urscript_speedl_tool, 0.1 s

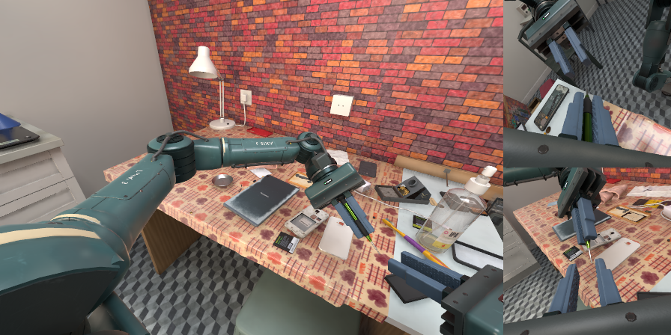R 243 302 208, -40 35 85, 90 0 43, 22. L 213 304 283, 39 45 -80, -73 69 3, 11. Base. Head 35 30. Camera 454, 0 51 86, 100 0 0

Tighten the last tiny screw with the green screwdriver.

speedl(in_tool([0.019, 0.012, 0.106, 0.01, -0.04, 0.02]), a=5) # right
rq_move(204) # right
speedl(in_tool([0.000, 0.000, 0.000, 0.00, 0.00, 0.00]), a=5) # left
rq_move(255) # left
set_base([0.000, 0.000, 0.00])
set_head([0.00, 0.00])
